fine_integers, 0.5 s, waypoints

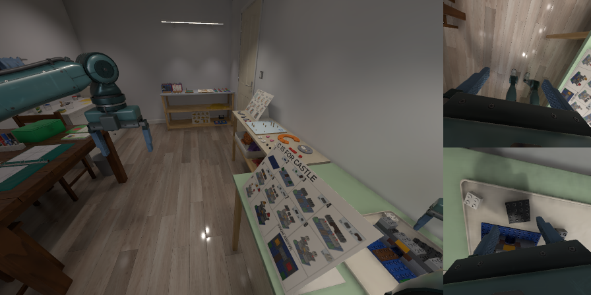R 243 -740 86, 0 -1 -100, -93 -38 0, 78. L 533 184 345, 0 0 -100, 0 -100 0, 110. Base. Camera 118 -17 569, 85 -16 -51, -19 -98 0
24342,-73989,8578,26054,-17474,62,7807,53313,18369,34510,31412,4,2,11000,0,0,0

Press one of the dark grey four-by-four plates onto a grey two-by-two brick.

24022,-74415,5188,25256,-18592,60,7807,53316,18369,34503,31416,4,-2,11000,-8,-3,-1
